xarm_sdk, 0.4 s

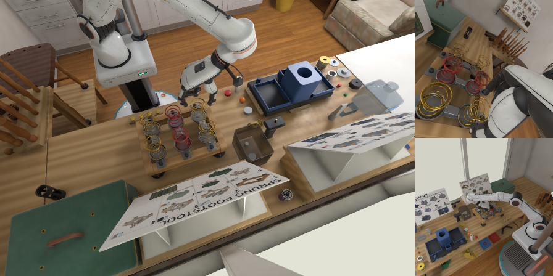R 556 293 192, -2 -3 -100, -28 -96 3, 52, tips 21 16 177, 21 117 179, 8 62 105, -14 57 93, -30 55 84. Base. Camera 1019 174 798, -44 14 -89, 35 93 -2
arm.set_servo_cartesian([556.3, 292.9, 192.4, 178.2, 0.8, -16.5])
arm.set_gripper_position(323)
arm.move_thumb(21.5, 16.2, 176.6)
arm.move_index(20.9, 116.6, 178.5)
arm.move_middle(8.4, 62.0, 104.9)
arm.move_ring(-13.9, 57.0, 93.2)
arm.move_little(-30.0, 55.3, 84.1)
base.move(0.0, 0.0, 0.0)

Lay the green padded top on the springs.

arm.set_servo_cartesian([556.0, 292.7, 215.5, 178.2, 0.8, -16.5])
arm.set_gripper_position(319)
arm.move_thumb(21.6, 16.3, 176.6)
arm.move_index(21.9, 115.6, 178.5)
arm.move_middle(8.3, 62.0, 105.2)
arm.move_ring(-13.9, 56.9, 93.8)
arm.move_little(-30.2, 55.5, 83.5)
base.move(0.0, -0.2, 0.0)
